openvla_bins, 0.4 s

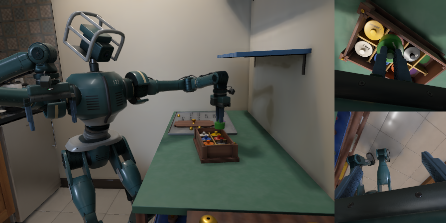R -353 34 716, 5 97 22, -80 17 -58, 110. L 263 40 1147, 4 97 23, 35 20 -92, 14. Base. Camera 443, -5 -97 -22

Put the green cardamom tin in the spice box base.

128 128 128 128 128 128 255 125 149 51 128 121 126 23 128 128 128
